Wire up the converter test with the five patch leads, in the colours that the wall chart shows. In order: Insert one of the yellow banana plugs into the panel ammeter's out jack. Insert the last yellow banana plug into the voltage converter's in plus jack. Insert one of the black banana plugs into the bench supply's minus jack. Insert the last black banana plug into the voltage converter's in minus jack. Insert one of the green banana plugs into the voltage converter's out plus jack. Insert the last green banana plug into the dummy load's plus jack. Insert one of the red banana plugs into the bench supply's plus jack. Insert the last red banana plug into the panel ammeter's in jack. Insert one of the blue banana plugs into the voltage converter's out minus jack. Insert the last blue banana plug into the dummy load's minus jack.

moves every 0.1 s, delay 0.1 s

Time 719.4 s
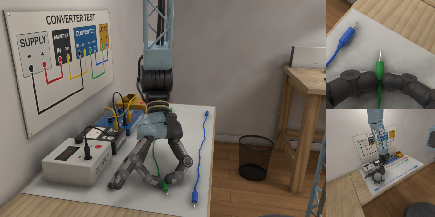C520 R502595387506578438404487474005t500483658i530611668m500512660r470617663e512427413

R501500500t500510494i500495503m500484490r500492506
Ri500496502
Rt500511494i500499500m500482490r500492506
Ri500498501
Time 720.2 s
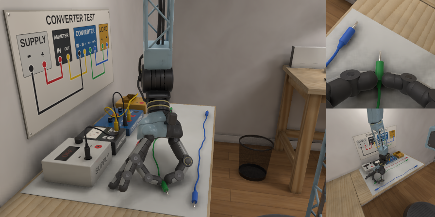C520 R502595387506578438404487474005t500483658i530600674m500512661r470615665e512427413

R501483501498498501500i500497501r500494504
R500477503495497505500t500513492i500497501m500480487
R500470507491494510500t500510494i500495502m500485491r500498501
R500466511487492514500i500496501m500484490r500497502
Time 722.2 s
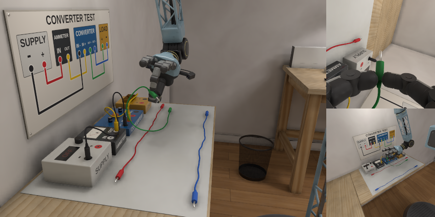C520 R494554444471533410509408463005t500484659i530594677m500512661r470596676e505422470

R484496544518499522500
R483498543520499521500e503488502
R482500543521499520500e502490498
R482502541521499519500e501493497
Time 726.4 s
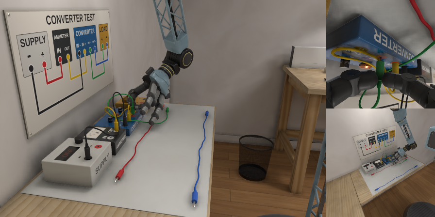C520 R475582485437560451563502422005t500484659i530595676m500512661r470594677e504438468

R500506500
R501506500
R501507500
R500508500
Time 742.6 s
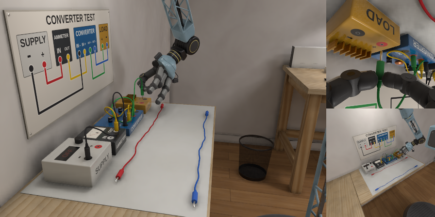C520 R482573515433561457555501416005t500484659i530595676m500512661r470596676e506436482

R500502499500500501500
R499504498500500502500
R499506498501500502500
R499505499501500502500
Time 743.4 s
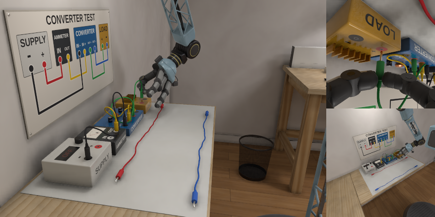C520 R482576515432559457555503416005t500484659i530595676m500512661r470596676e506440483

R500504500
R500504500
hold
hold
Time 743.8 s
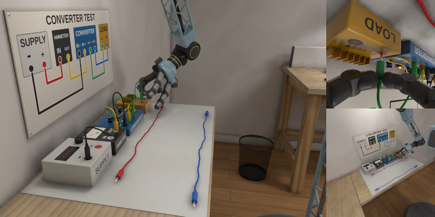C520 R481577514432559457555503416005t500484659i530595676m500512661r470596676e506441483

hold
R500501500t500518488m500472479r500499500
Rt500519488m500470478
R500502500m500470477
R500502500t500519487
R500503500
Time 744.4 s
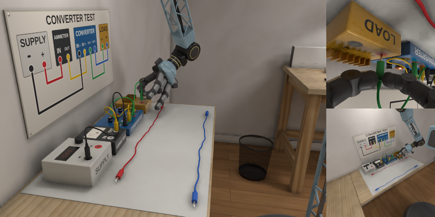C520 R481578515431559457555503416005t500484659i530595676m500512661r470595676e506441483

R500503500
R500504500
R500505500
R500505500
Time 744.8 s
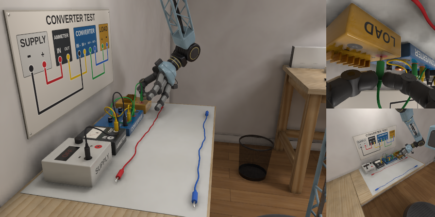C520 R482579515431559457555503416005t500484659i530595676m500512661r470595676e506442483

R500504500
R500504499
R500506499
R500506500
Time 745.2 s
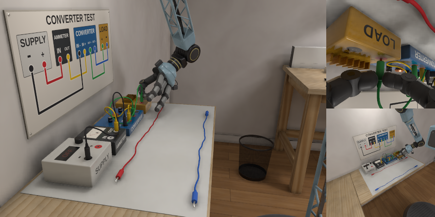C520 R482580515431559457555503416005t500484659i530595676m500512661r470595676e506443484

R500507500
R499507500
R499505500
R500504500
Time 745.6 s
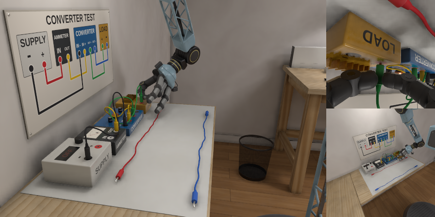C520 R481582514431559457555503416005t500484659i530595676m500512660r470595676e506445484

hold
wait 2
R500502500t500515490m500477485
R500500500t500505497m500491496
Rt500499500m500499500
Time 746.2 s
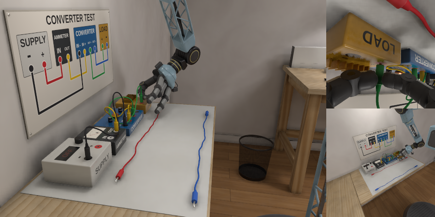C520 R482582514431559457555503416005t500484659i530595676m500511661r470595676e506445484

Rm500501500
R498499499t500499500
R495499497t500498500m500502500
R493498496t500496500i500502499m500504500r500502499e499501494
R493498496t500495500i500511494m500507500r500511495
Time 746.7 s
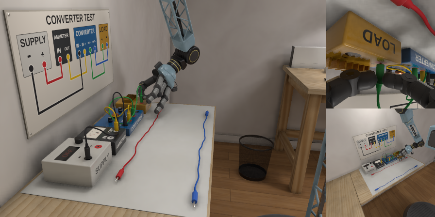C520 R481582514432559457555503416007t500482659i530595676m500513661r470595676e506444484

Rt500496499i500517491m500506499r500516491
Rt500499499i500517490m500503499r500520488
R500500500t500501499i500515490m500500499r500518488
Rt500506499i500514489m500496500r500514489
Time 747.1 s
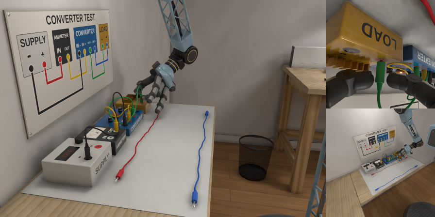C520 R479581513432559457555503416017t500478658i530610668m500519660r470610667e506444482

Rt500506500m500495500
Ri500506495
Rt500498500m500499500
Rt500505496i500498502m500490494r500499501
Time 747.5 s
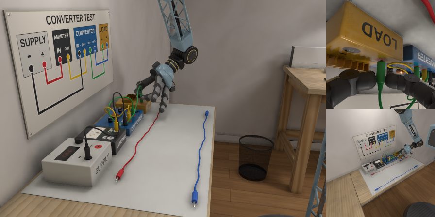C520 R479581513432559457555503416010t500483658i530624658m500516660r470624657e506444482

Rt500512492i500493506m500480487r500497503
Rt500517489i500493506m500473482r500494505
Ri500492506m500475483r500492506
Rt500517491i500492506m500474484r500492506
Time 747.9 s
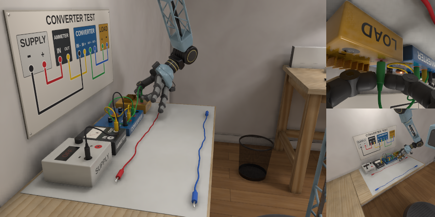C520 R479581513432559457555503416006t500484656i530619662m500513658r470621659e506444482

R501500500i500492506r500492506
Ri500492505r500492505
R501501500i500492505m500474483r500492505
R500502500i500492505r500492505
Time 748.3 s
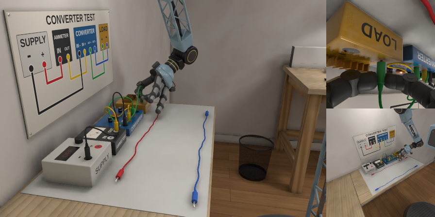C520 R479581513432559457555503416006t500484657i530611668m500513659r470612666e506444482

R501504500i500492505r500493504
R501505500i500493503r500493504
R501506500i500496502r500493504
R500508500i500497501r500494503
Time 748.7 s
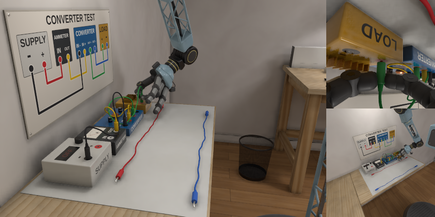C520 R479581513431559457555503416006t500484656i530600674m500513659r470602672e506444482

R501508500i500496501r500495503
R501508500
R501510500
R501510500500500500500
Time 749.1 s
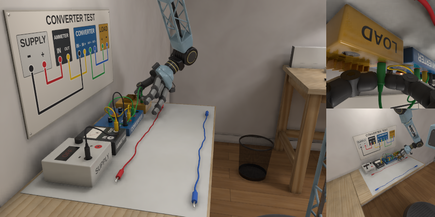C520 R479582513431559457555503417006t500485656i530594676m500513658r470596676e506445482

hold
hold
R501505500
R500501500t500512494m500479489
R500500499t500504498m500492497
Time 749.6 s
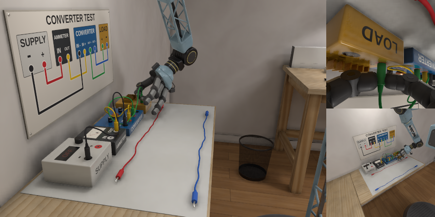C520 R479582513432559457555503417005t500485656i530594676m500513658r470595676e506445482

Rt500500499m500499500
Rt500500499m500499499
Rt500500499m500500499
Rt500500499
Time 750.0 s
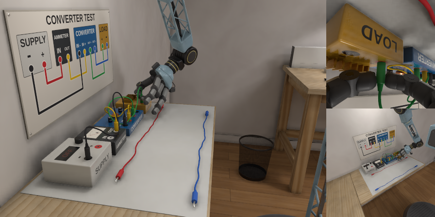C520 R479582513432559457555503417009t500483656i530594676m500515659r470595676e506445482

R500501500t500497500i500504498m500503500r500504498
Rt500496500m500504500
Rm500504500
Ri500508497m500502500r500507496
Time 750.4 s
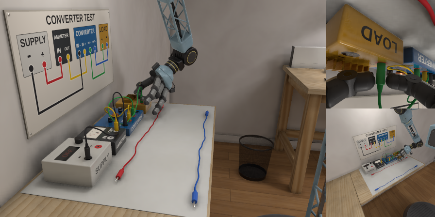C520 R479582513432559457555503417014t500480656i530597675m500517659r470598675e506445482

R501499501t500499501i500517491m500501501r500515491
R505495504i500519488m500501501r500519488
R511490507501499500500i500516489m500501501r500517488
R519483509503497498500t500499501i500511492r500511491
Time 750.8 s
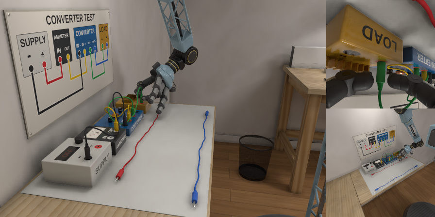C520 R480581514431559457555503417018t500478657i530615665m500520659r470615665e506445482

R525478507506494495500i500506495r500507494
R525475500511489491500i500503497
R523477490515485488500i500503497
R519480480517483487500i500504496r500501499
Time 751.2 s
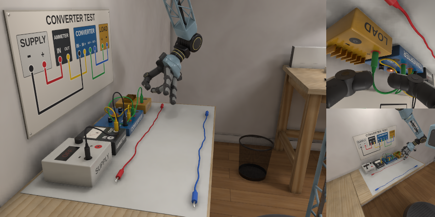C520 R489573515441569458564507423019t500477657i530621660m500520660r470623658e505438478

R517483474519483487500
R514485470520484488500e503467428
R513487467522485491500i500503497r500501500e508456435
R513488466524488496500e513451443
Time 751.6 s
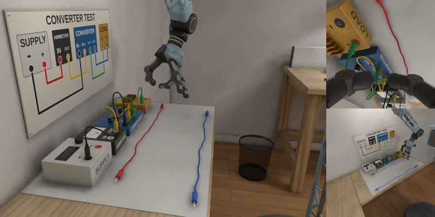C520 R496567505462587467580513442019t500477658i530621660m500520660r470624657e504427451

R513489465524493501500e517458441
R513492466519502506500i500503497e517482436
R512494468513509510500e516501436
R511494469507515513500
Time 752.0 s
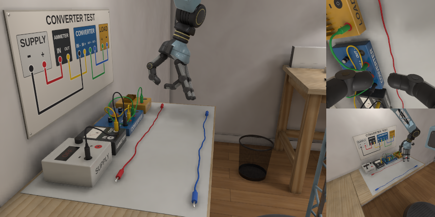C520 R501563494462592489583529453020t500477658i530620661m500520660r470625657e509412428

R510496468502520513500i500503497
R510495467498524512500
R508496465495525510500i500503497
R507496464493526508500i500503497
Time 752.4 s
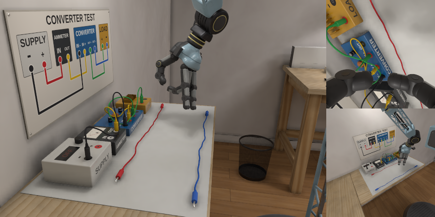C520 R505561480445583507559544432020t500477658i530619662m500520660r470625657e515414410

R505497464492526506500i500503497
R504498465492526504500i500503497
R503499464491526502500
R502499464491526500500i500505496
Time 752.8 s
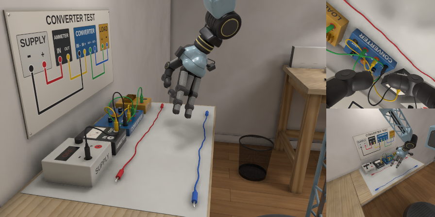C520 R507560466443580518527539412020t500477658i530616664m500520660r470625657e521406400

R500499464491526498500
R498501464490525497500i500506495
R497502464490525495500i500505496
R496503465490525493500i500505496
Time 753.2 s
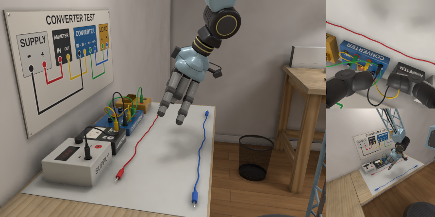C520 R507560453451583525498528404020t500477658i530620661m500520660r470625657e529395395

R496503465491525492500e511477501
R495504466491525491500e509484500
R494506466490524489500e508490496
R492508468490523488500i500502498e506498492
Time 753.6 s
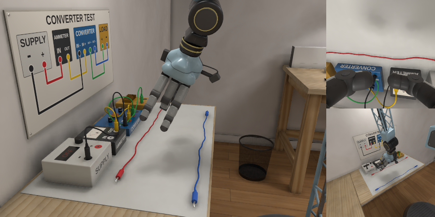C520 R506562439469591528466517407020t500477658i530623658m500520660r470625657e533386394

R492510468491523487500e504505490
R492512469491522485500e500513490
R492514470491521484500
R492516471490521484500i500503497
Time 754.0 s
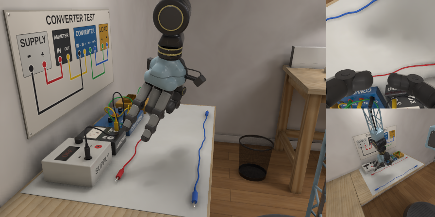C520 R503566425497598521439514422020t500477658i530623659m500520660r470625657e536388389

R492520475491520482500
R492522480491518483500
R494523485492516484500
R496522490494513488500
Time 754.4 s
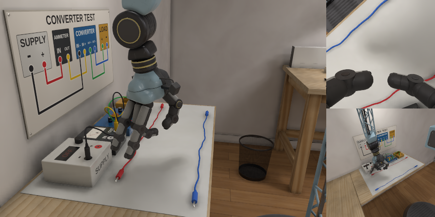C520 R500574414523597507424522439020t500477658i530622659m500520660r470625657e530400390

R498522495495509492500
R498519497497506495500e487523511
R499515500e492517506
R500509500e497509501
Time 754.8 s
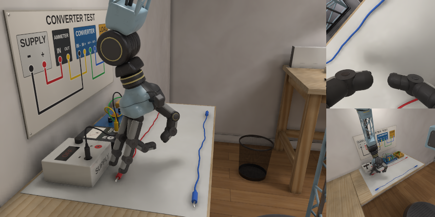C520 R499582411534594498420528447020t500477658i530622659m500520660r470625657e523411395

Re498503502
hold
hold
hold
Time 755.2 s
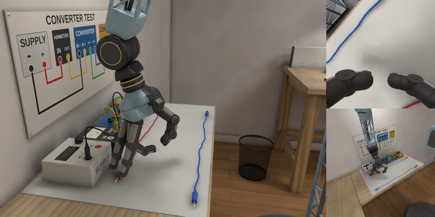C520 R500584411534594498420528447020t500477658i530622659m500520660r470625657e522414396

R500504500
R500507500
R500509500
R501507500
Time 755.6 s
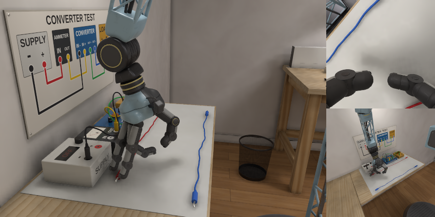C520 R500585411534594498420528447020t500477658i530622659m500520660r470625657e521415396

R504504500
R508502499e502499497
R518500497e503494497
R527500496r500501499e504492496
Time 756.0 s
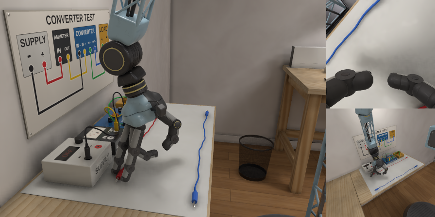C520 R502587411534594498420528447020t500477658i530622659m500520660r470625657e521416396

R532500496r500501499e505491495
R533500497r500499500e504492497
R532499497r500499501e503491499
R532499499r500499501e502492500
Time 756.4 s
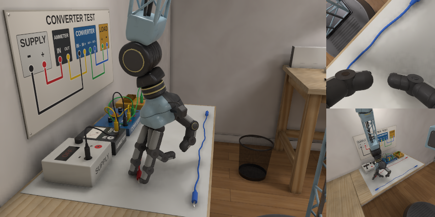C520 R514587409533594498420527447020t500477658i530622659m500520660r470625656e523413394

R533500499e501493501
R531500500e500494503
R524500500e500495502
R515499501e500498501
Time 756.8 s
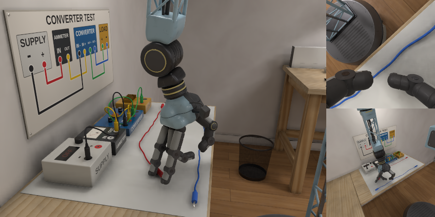C520 R526587409533594498420527447020t500477658i530622659m500520660r470625657e523409395

R508495503e500493503
R505489506e501489504
R505480510499499499500e503482505
R505471512499498497500
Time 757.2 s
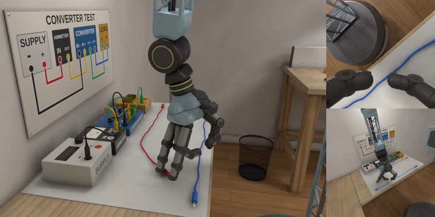C520 R530585410534594498420528447020t500477658i530622659m500520660r470625657e523407396

R503462514497493492500
R498458513496488486500
R485468507494485482500
R474482498492485479500e491522501
